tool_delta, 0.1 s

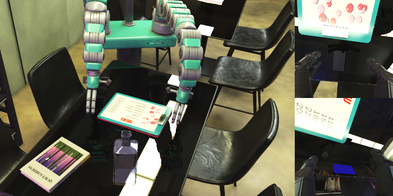R -198 988 1201, -3 98 -21, 0 -21 -98, 126, tips 0 -75 145, 12 74 147, -12 74 146. L 212 1003 1180, -7 100 2, 30 0 96, 113, tips 0 66 145, 12 -64 147, -12 -65 147. Camera 1065, 4 62 79, 100 -6 0

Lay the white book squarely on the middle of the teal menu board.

R484546499493493482500t500500500i500500500m500500500 L488517489500499500501t500500500i500500500m500500500
